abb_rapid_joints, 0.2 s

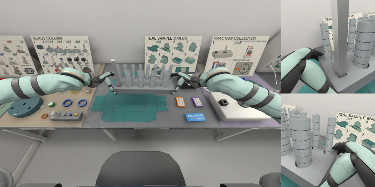R joints 42 72 -35 125 79 -51 83, 469 -150 1032, -1 64 -77, 100 8 5, 81, tips 11 -17 101, 17 93 100, 2 91 105. L joints 66 77 -65 126 64 -38 101, 469 119 1032, -1 -64 -76, -99 9 -6, 81, tips 11 15 101, 16 -95 99, 2 -92 105. Torso joints 270. Base. Head 0 46. Camera 125 2 1391, 62 0 -78, 0 -100 0
T_ROB_R: MoveAbsJ [41.5,72.1,-34.9,124.8,78.6,-50.9,83.3], vmax, fine, tool0;
T_ROB_R: g_MoveTo 80.6;
T_ROB_R: Set_thumb [10.8,-16.6,100.6];
T_ROB_R: Set_index [16.7,93.3,100.0];
T_ROB_R: Set_middle [2.4,90.7,105.3];
T_ROB_L: MoveAbsJ [66.2,77.2,-65.2,126.4,63.8,-38.4,100.7], vmax, fine, tool0;
T_ROB_L: g_MoveTo 80.6;
T_ROB_L: Set_thumb [11.2,15.0,101.0];
T_ROB_L: Set_index [16.1,-94.5,99.2];
T_ROB_L: Set_middle [1.7,-92.0,104.6];
Set_torso [270.4];
Set_base [0.0,0.0,0.0];
Set_head [0.1,45.9];

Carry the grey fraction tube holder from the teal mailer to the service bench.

T_ROB_R: MoveAbsJ [41.5,72.0,-34.7,125.6,77.1,-51.7,85.7], vmax, fine, tool0;
T_ROB_R: Set_thumb [19.7,14.5,105.6];
T_ROB_R: Set_index [16.7,69.5,105.1];
T_ROB_R: Set_middle [3.6,64.8,105.3];
T_ROB_L: MoveAbsJ [66.2,76.6,-64.6,127.2,62.6,-40.7,103.8], vmax, fine, tool0;
T_ROB_L: Set_thumb [18.2,-16.0,105.0];
T_ROB_L: Set_index [15.4,-70.6,104.2];
T_ROB_L: Set_middle [3.7,-65.9,105.6];
Set_base [-1.1,-28.7,0.0];
